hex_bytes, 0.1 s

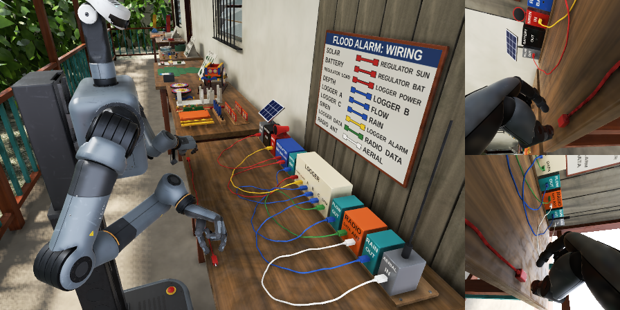R -61 629 647, 15 74 -66, 98 -19 2, 13, tips 17 26 123, 25 66 125, 6 44 75, -13 40 67. L -219 630 1274, -17 74 65, -87 19 -45, 12, tips 17 -27 123, 25 -66 125, 6 -44 75, -13 -40 66. Base. Camera 1499, 0 45 89, 100 1 0

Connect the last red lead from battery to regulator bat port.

84E7E98507F98017F5DF280080080080080080080080080080080080084D81A855800800800DFC800800800800800800800800800800800800800800800
